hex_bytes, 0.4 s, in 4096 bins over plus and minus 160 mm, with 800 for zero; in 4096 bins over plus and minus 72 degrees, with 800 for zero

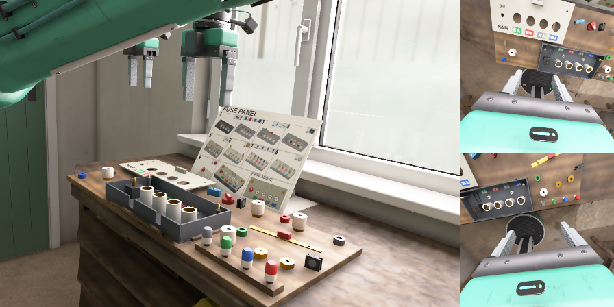R -44 40 677, 0 100 0, 70 0 -72, 98. L -252 34 1006, 0 100 0, 70 0 -72, 64. Base. Camera 1145, 2 21 98, 100 -8 0

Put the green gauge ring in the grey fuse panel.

B0088ABA4806809801AA160B3ECBC0800800800AA1800800800
